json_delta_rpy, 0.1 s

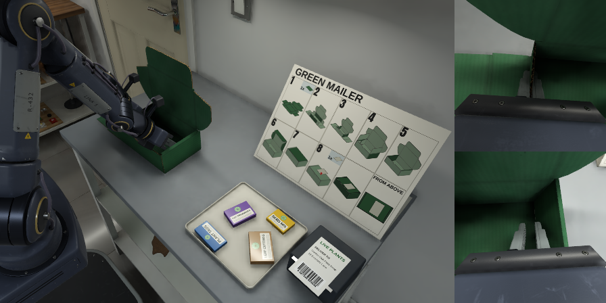R 504 -84 38, 60 -6 -79, 4 -99 11, 17. L 523 99 18, 52 2 -86, 4 -100 0, 2. Base. Camera 90 -736 711, 52 52 -68, 71 -70 1

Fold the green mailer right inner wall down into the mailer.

{"right": {"position": {"x": 0.2, "y": -5.9, "z": -0.3}, "rotation": {"roll": -1.7, "pitch": 0.0, "yaw": 0.0}, "grip": 0.03}, "left": {"position": {"x": 0.1, "y": 0.3, "z": -0.1}, "grip": 0.00}}
